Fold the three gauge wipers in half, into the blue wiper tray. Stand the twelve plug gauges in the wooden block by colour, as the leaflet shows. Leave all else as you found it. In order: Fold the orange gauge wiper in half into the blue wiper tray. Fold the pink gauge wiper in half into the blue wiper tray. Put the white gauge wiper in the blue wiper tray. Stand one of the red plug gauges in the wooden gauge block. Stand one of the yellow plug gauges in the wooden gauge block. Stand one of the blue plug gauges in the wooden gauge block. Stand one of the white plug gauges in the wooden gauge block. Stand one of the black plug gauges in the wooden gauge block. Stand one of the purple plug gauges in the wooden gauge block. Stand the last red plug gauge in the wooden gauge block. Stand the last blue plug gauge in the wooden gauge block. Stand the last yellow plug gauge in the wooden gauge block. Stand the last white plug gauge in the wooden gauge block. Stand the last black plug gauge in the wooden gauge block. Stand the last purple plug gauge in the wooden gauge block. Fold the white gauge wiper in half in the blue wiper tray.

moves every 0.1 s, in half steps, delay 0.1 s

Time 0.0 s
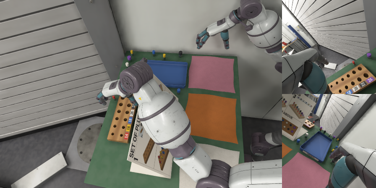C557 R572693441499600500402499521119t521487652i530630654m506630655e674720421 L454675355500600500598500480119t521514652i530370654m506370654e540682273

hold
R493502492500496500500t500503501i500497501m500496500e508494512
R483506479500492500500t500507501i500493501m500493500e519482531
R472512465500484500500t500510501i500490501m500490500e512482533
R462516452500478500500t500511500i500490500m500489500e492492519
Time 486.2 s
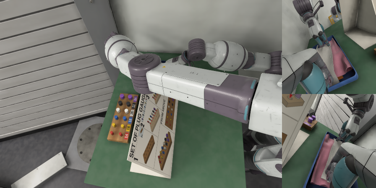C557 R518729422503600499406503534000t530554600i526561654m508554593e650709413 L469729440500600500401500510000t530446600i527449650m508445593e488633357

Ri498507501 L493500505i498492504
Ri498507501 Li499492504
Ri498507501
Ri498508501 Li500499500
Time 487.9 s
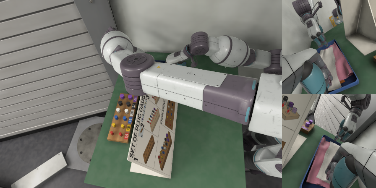C557 R521719423502600499407503536000t530555600i526561654m508554593e649708415 L469718439500600500400500509000t530446600i526440654m508445593e482626351

R532472508i500499500 L499470482500494500500
R531474506500504500500 L499472482501496498500
R527476504500504500500i500498500 L500474484501496498500
R523480503501504498500i500499500 L500478487
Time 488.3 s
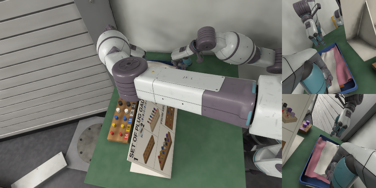C557 R528713425501600499408502539000t530555600i526561654m508554593e654708416 L469711434500600501400500505000t530446600i526440654m508445593e477621342

R517486504 L499484492498498499500
R510492503500502500500 L499494494498498499500
Le498492499
Ri500499500 L500500500
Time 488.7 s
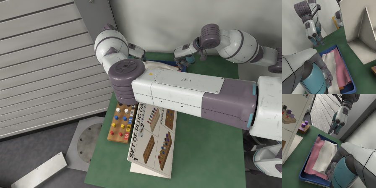C557 R531711425501600499409502541000t530555600i526560654m508554593e656708416 L469709433500600500400500504000t530446600i526440654m508445593e475620340

hold
Ri500499500 L500500500
R503500500 L499496494500498500500
R511500499500502500500 L495488483503494500500
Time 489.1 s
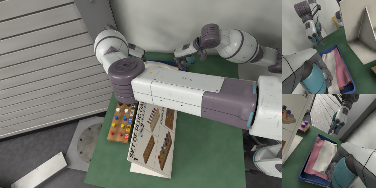C557 R531711425502600499409502541000t530555600i526560654m508554593e656708416 L469709433500600500400500503000t530446600i526440654m508445593e475619340

R521498499500506500500 L488476470504490501500
R531498497502508501500 L482468455506488499500
R537498496502508501500 L480462445506484499500
R541500497502508501500 L477462439507482498500e470472402
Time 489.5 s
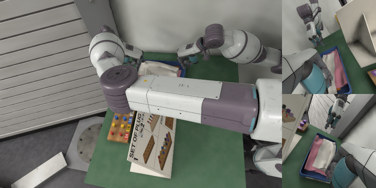C557 R536710425501600500410501544000t530555600i526559654m508554593e659708415 L466704427500600503400500497000t530446600i526440654m508445593e471616331

R542500498500510500500 L476462434508480499500
R542500498500510500500 L474464433507480501500
R541500497500510500500 L474470430506480499500
R541500497501510498500 L472474429506480499500e489482402
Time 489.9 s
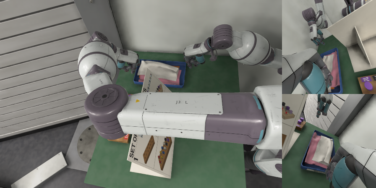C557 R544710424500600499414500550000t530555600i526559654m508554593e667709413 L461696413498600508402499482000t530446600i526440654m508445593e466611310

R541502500501510498500 L473478428506478499500e493480403
R540502498501510498500 L473480428504478501500
R540504498500510500500 L472484426504478501500
R538504497500510500500 L470486428504480501500
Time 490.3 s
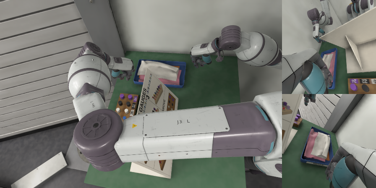C557 R553710424500600500418500557000t530555600i526559654m508554593e675710410 L455691398495599511406499467000t530446600i526440654m508445593e464607289

R537506499501508498500 L472488426504480501500e509490412
R536506500501508498500 L470488428504480501500e512488415
R536506500498508499500 L472488426503478500500e516490416
R536508500498508499500 L473490428503478500500e519494418
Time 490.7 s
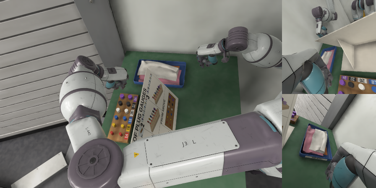C557 R561712424500600500422500562000t530555600i526559654m508554593e684710406 L448689381492599513412500452000t530446600i526440654m508445593e467605266

R533508501501508498500 L472492432503480500500e519494428
R530510498501508498500 L476498437502484501500
R521506499500506500500 L479498450502486501500
R514502501500504500500 L485498465502488501500
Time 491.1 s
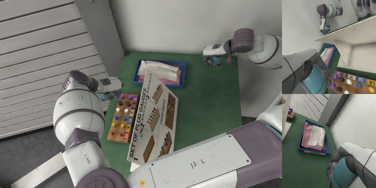C557 R567713424500600500425500566000t530555600i526559654m508554593e690709403 L443687368490598514419500441000t530446600i526440654m508445593e471604252

R510504500 L489502478
L496502492
hold
L500500500
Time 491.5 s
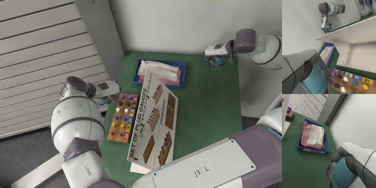C557 R569713424500600500426500567000t530555600i526559654m508554593e692709403 L442687366489598514421500439000t530446600i526440654m508445593e472604249

hold
hold
Li499500500
Lt499499509i499490503m500500505
Lt497508533i499469505m499498524
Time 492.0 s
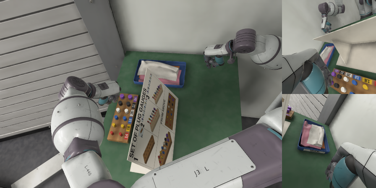C557 R569713424500600500426500567000t530555600i526559654m508554593e692709403 L442687365489598514421500439000t530446600i526439654m508445593e472604249

Lt494537551i501447503m498473550
Lt493560542i503448499m498434553
Lt495558519i505465497m499436534
Lt498534502i504478495m500457510
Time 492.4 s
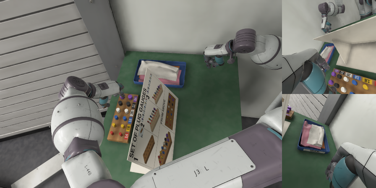C557 R569713424500600500426500567000t530555600i526559654m508554593e692709403 L442687366489598514421500439092t522499654i528382657m506391654e472604249

Lt499514498m500479500
Lt500505499
hold
hold
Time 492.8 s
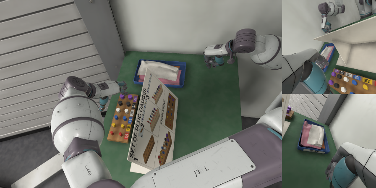C557 R569713424500600500426500567000t530555600i526559654m508554593e692709403 L442687366489598514421500439119t522513652i530374655m506370655e472604249

Rt499500509i499510503m500500504
Rt497491534i498529505m499505524 Li500496499
Rt494462551i498553503m498531550
Rt493435541i503553499m498559553
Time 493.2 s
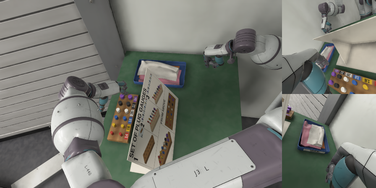C557 R569713424500600500426500567000t528552622i524577658m508555609e692709403 L442687365489598514421500439119t522513652i530372654m506370654e472604249

Rt495442519i505538497m499568534
Rt498469501i504522495
Rt499488497i503511497m500523500
hold
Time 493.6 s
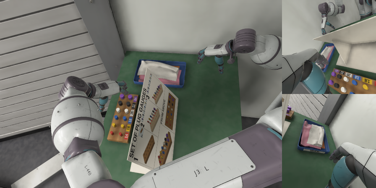C557 R569713424500600500426500567115t522490653i528626655m506626655e692709403 L442687366489598514421500439119t522513652i530370654m506370654e472604249

hold
Rm500501500
hold
hold
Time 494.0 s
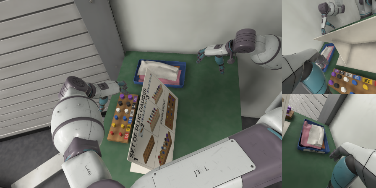C557 R569713424500600500426500567119t521486652i530630653m506631654e692709403 L442687366489598514421500439119t522513652i530370654m506370654e472604249

hold
hold
hold
hold
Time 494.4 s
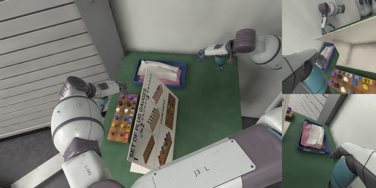C557 R569713424500600500426500567119t521486652i530630653m506631654e692709403 L442687366489598514421500439119t522513652i530370654m506370654e472604249

hold
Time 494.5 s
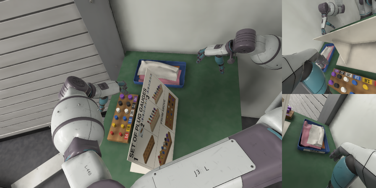C557 R569713424500600500426500567119t521486652i530630653m506631654e692709403 L442687365489598514421500439119t522513652i530370654m506370654e472604249

hold
hold
hold
hold
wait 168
done
